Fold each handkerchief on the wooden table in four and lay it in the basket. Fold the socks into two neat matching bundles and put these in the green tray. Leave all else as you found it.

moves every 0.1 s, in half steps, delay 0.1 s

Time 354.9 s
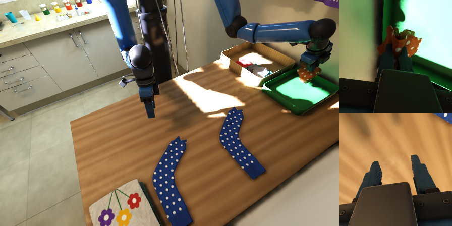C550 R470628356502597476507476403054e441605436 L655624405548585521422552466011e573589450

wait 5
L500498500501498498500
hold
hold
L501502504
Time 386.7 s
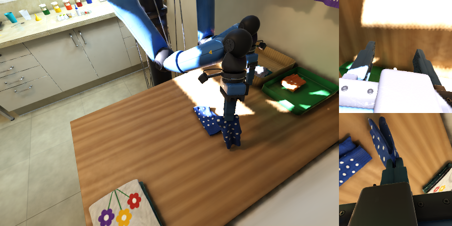C550 R540613331499592461498461408004e487595400 L576629395507595470477531592068e543618473

R486516542498500499500
R484514547497500501500
R483514551497500501500
R483514551497500501500
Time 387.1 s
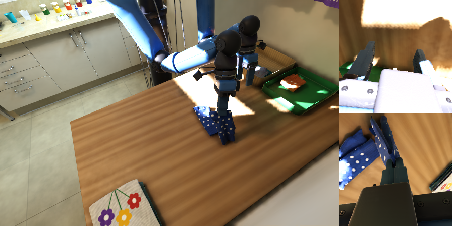C550 R536617340499591459498459409004e483601407 L576629395507595470477531592068e543618473

R486516548
R487518544498502499500
R490518543498502499500
R490518543497500501500
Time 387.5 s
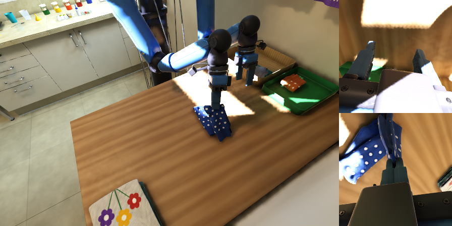C550 R533620351499591458497457410004e478607414 L576629395507595470477531592068e543618473

R490520541497500501500
R492520535498500499500
R494518532498500499500
R493516527
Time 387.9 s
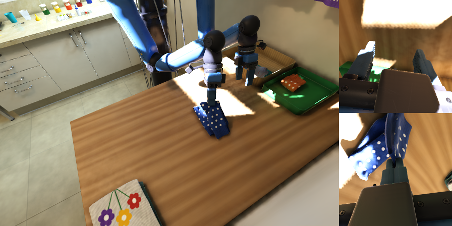C550 R531625359499590456497456410004e473611420 L576629395507595470477531592068e543618473

R495514521
R496512518497500501500
R497508516
R498506512
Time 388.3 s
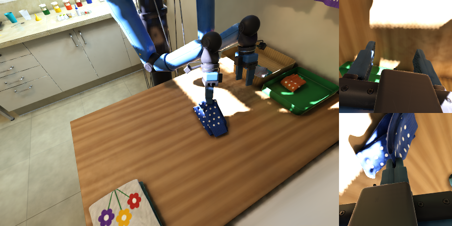C550 R530628364498589455498455411004e470613424 L576629395507595470477531592068e543618473

R500504506
hold
R500500500
hold
R497500501
R494500506498500499500
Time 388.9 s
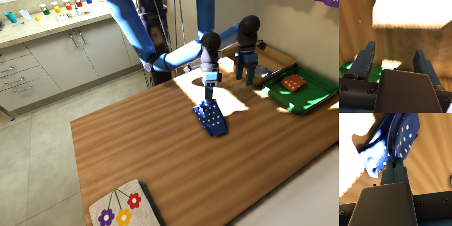C550 R530628365499589455498455411004e469613425 L576629395507595470477531592068e543618473

R489502513
R490510518496500501500
R492520516496500501500
R495528515496500501500
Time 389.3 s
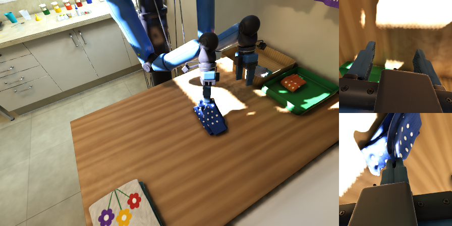C550 R528630368499588453498453412004e466615427 L576629395507595470477531592068e543618473

R496534513496500501500
R497534514496500499500
R497532514496500499500
R496532513496500501500
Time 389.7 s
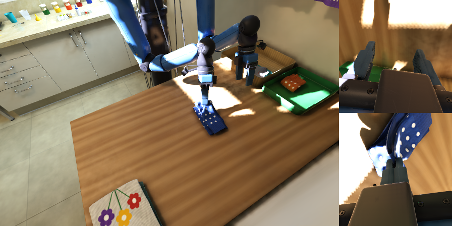C550 R528637371499587451498451413004e461616431 L576629395507595470477531592068e543618473

R496532513496500501500
R497526509496500499500
R498518506496500499510
R499508502497500501508
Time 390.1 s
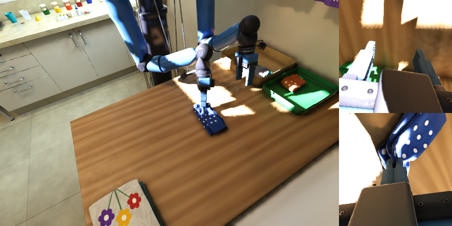C550 R527643374499585448497448415004e457617433 L576629395507595470477531592068e543618473

R499500502500500500520
R499496502
R499496502
R499496502
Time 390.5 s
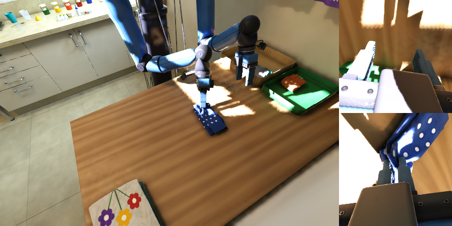C550 R527644374499585448497447415012e457618434 L576629395507595470477531592068e543618473

R499496502
R499496502
R501496503
R501496511
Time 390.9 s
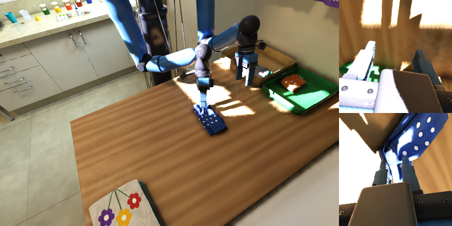C550 R527643374499585448497448415024e457618434 L576629395507595470477531592068e543618473

R500494519
R501488523502500501500
R501482523506500500516
R502472520513500500500
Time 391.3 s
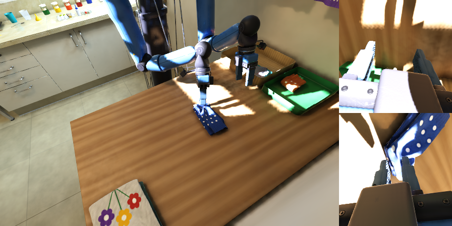C550 R527642378499585448497448415024e457618435 L576629395507595470477531592068e543618473

R499462515517498499500
R489464502515494499500
R472472490512492502500
R455476483510490501500
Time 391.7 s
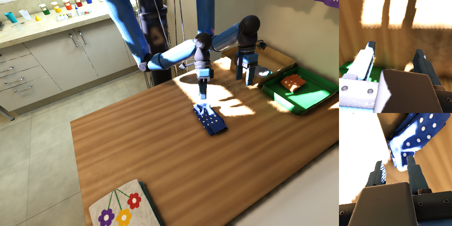C550 R526635381500590457499457410040e459617433 L576629395507595470477531592068e543618473

R441478476508490501500
R433484473506490500500
R432488471506490500520
R436492472506490502500
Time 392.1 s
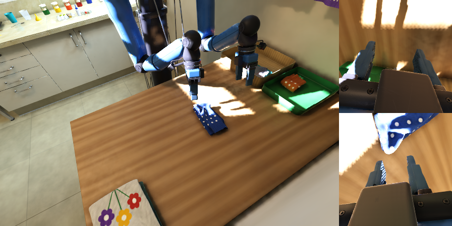C550 R514630376503593463507463407040e454618432 L576629395507595470477531592068e543618473

R441496474504488501500
R445496475502488501500
R445494475502488501500
R443496476501488503500
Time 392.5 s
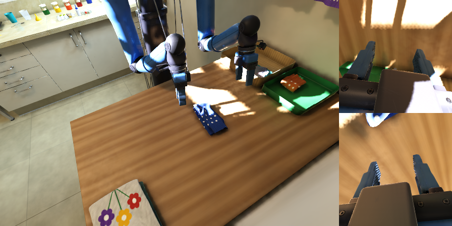C550 R500629370506594467515467407060e448619433 L576629395507595470477531592068e543618473

R443498475499490502500
R445498475500488500500
R445498475502488501500 L496500499
R443498475501488503500 L487500489
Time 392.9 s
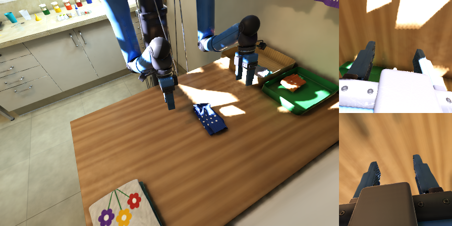C550 R488628364509595469524468409060e444619435 L576629395507595470477531592068e543618473

R443498475499488502500 L472502476503498499500
R445498475500488500500 L453504463
R446500478502490501500 L442506453504498501500
R454500480502492501500 L436506447504496501500
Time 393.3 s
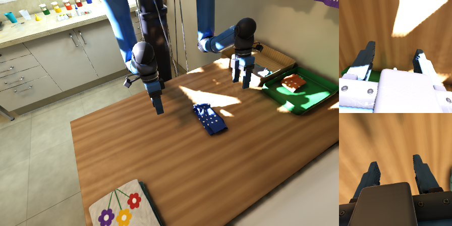C550 R475628358511595470533468411060e442619435 L570630390508595471476530592068e543618470

R463500483499492502500 L434508444504496501500
R473500487499494502500 L434510446505496504500
R482500492500496500500 L434510446509494505500
R489498496 L436510445513492504500
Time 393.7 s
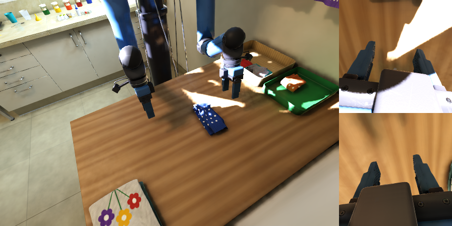C550 R467628355513595472538469413060e442619433 L555632378508597475473526593068e541616461

L436512447515492505500
L436512447513492506500
L441512450513492506500
L453510459511494506500
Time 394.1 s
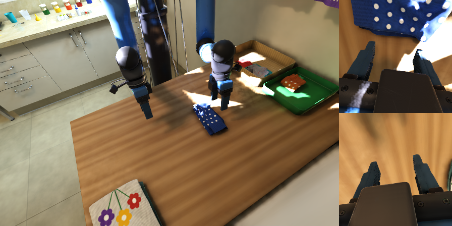C550 R465628354513595472539469413060e441619433 L541635366506599486466515593068e537610447

L467508472508496503500
L484504486
hold
L500498500
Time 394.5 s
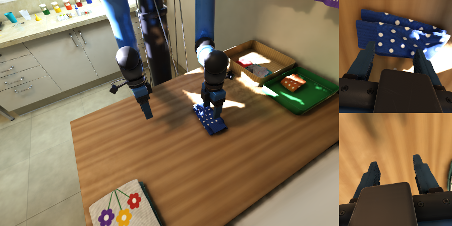C550 R465628354513595472539469413060e441619433 L533637359504600493462508592068e535606439

hold
L500500500
L500506500501498503500
L498514499503498503500
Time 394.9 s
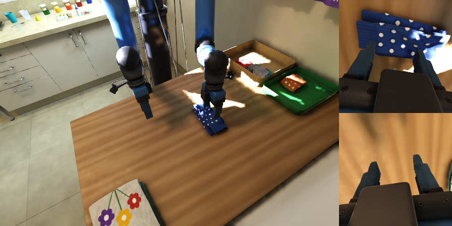C550 R466628354513595472539469413060e441619433 L533637359504600492462509592068e535606439

L498520499506498502500
L498524499508498503500
L498524499508498503500
L498524499508498503500
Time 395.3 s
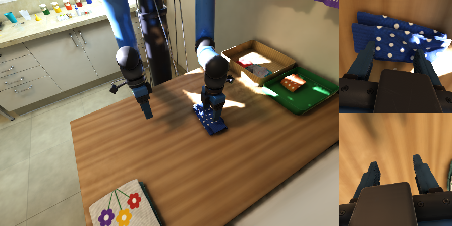C550 R466628354513595472539469413060e441619433 L533641359502600496461504592068e535605438

L500526500
L500526500
L499522502
L499516502
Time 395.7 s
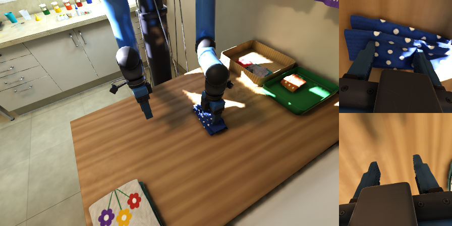C550 R466628354513595472539469413060e441619433 L533647359501600500460500592068e535605437

hold
hold
L500504500502500501493
hold
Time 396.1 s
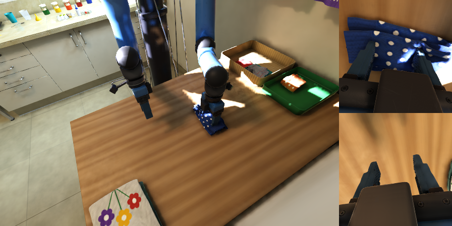C550 R465628354513595472539469413060e441619433 L533648359501600500460501592068e535605438

hold
hold
L499506502
hold
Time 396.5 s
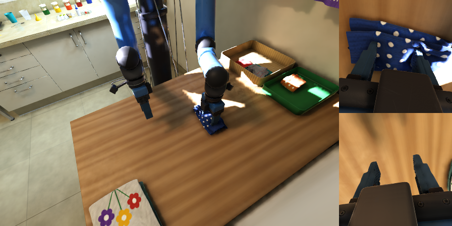C550 R465628354513595472539469413060e441619433 L533648359500600500460500592062e535605437

hold
L501504503500500500494
hold
hold
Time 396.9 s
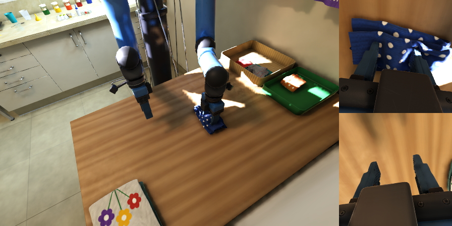C550 R465628354513595472539469413060e441619433 L533648359500600500460500592056e535605437

hold
L500504500500500500493
hold
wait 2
L499504502502500501494
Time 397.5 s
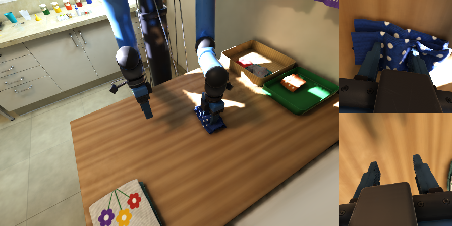C550 R465628354513595472539469413060e441619433 L533648359500600500460500592049e535605437

hold
L502506501500500500500
hold
L499504502500500500494
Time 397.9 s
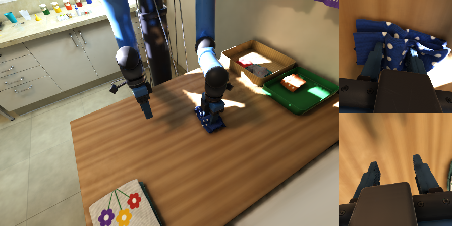C550 R465628354513595472539469413060e441619433 L533648359500600500460500592043e535605437

hold
hold
hold
L500504500500500500494
hold
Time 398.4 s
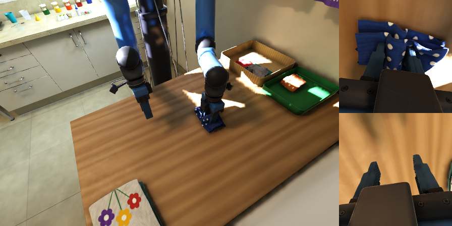C550 R466628354513595472539469413060e441619433 L533648359500600500460500592038e535605437

hold
hold
L501504503502500501493
hold
hold
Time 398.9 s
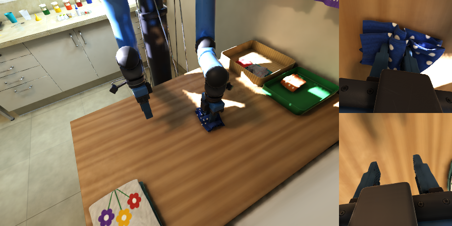C550 R465628354513595472539469413060e441619433 L533648359500600500460500592025e535605437

hold
L500504500500500500494
L500502500
L499502502500500500490
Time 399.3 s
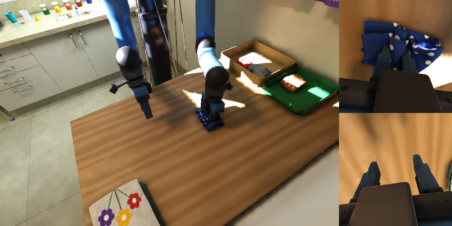C550 R465628354513595472539469413060e441619433 L533648359500600500460500591020e535605437

L499502502500500500490
L499502502500500500493
L500502500500500500493
L500504500500500500494
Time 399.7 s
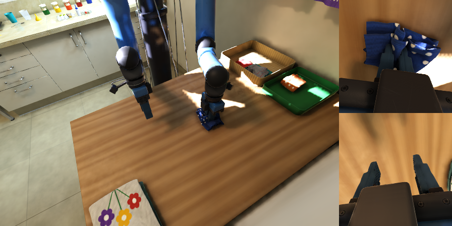C550 R465628354513595472539469413060e441619433 L533648359500600500460500591012e535605438

L502502501500500500494
L501502503500500500494
hold
L500504500
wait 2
L500492500
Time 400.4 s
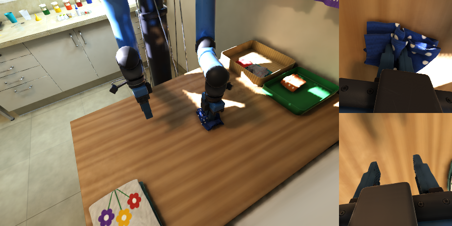C550 R465628354513595472539469413060e441619433 L533648359500600500460500591012e535605438

L500480500499500497500
L501470498497500497500
L502462501494498498500
L504456499491498497500
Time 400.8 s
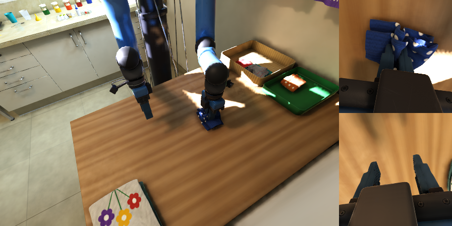C550 R466628354513595472539469413060e441619433 L533644359501600499460502591011e535605437

L509452499487500494500
L518448498482500492500
L530446499478500490500
L542450499479498489500
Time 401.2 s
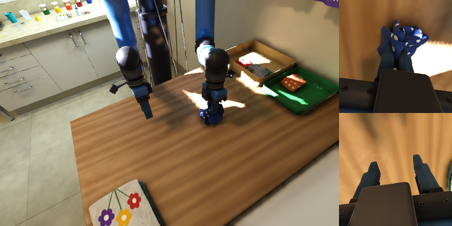C550 R465628354513595472539469413060e441619433 L535634359505599488459513590011e535606439

L552460503479494489500
L562468504484486490500
L571476507490480492500
L580480508491476495500
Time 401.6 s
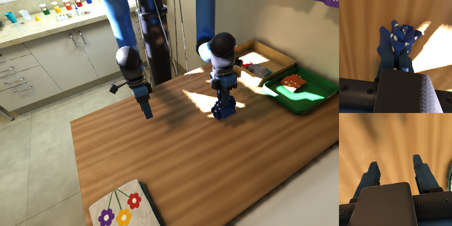C550 R465628354513595472539469413060e441619433 L546624359514596475456529585011e537608443

L587484510491476495500
L593486512494476494500
L595486513494476494500
L591490512491476495500
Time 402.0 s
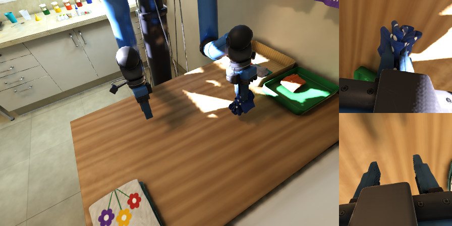C550 R466628354513595472539469413060e441619433 L565621362522594473443535575011e543609444

L587494512491474495500
L580496512496472494500
R500500500 L576498513499470497500
L573498514499470497500
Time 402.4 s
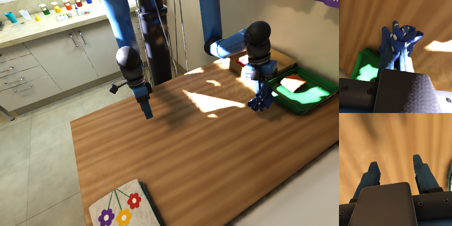C550 R466628354513595472539469413060e441619433 L585619364530591473432540561011e549608445

L569500515499470497500
L569500515499468497500
L569500515499468497500
L567500514499468497500
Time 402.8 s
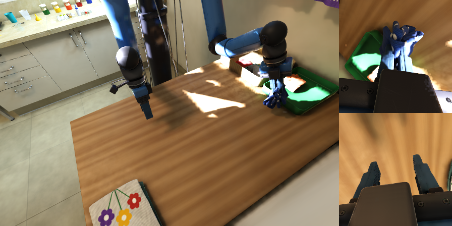C550 R466628354513595472539469413060e441619433 L601619367537591481420542543011e554606443

L565500513499468497500
L564500515499468497500
L564500517499470497500
L564500517499470497500
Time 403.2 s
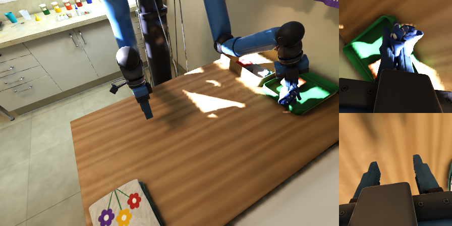C550 R466628354513595472539469413060e441619433 L615620371542590490413543523011e560603440

L563500519499468497500
L561502519499470496500
L561504519501470492500
L563506521501470492500
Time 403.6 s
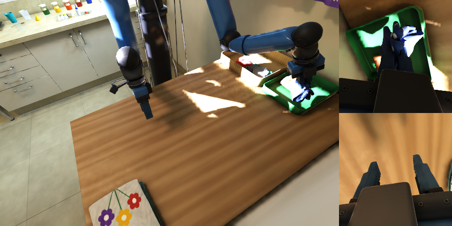C550 R466628354513595472539469413060e441619433 L630620375545589499411545503011e566600438

L561508520501470492500
L556510521501472492500
L551510519501474492500
L545508517501476492500
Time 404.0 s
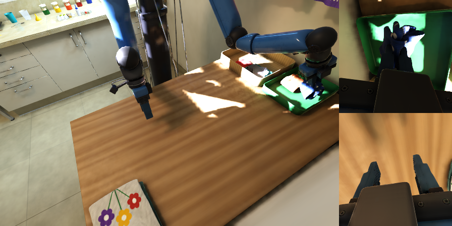C550 R466628354513595472539469413060e441619433 L643622379549587511415550484011e571595436

L539508515500480494500
L532508513500482494500
L528506511499484496500
L520504509499488496500
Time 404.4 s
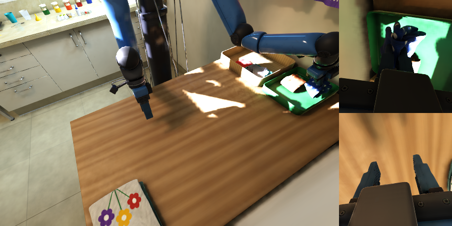C550 R466628354513595472539469413060e441619433 L652625383551584520421554471011e576592434

L515502505499492496500
L507502504
hold
L499500502500498500500
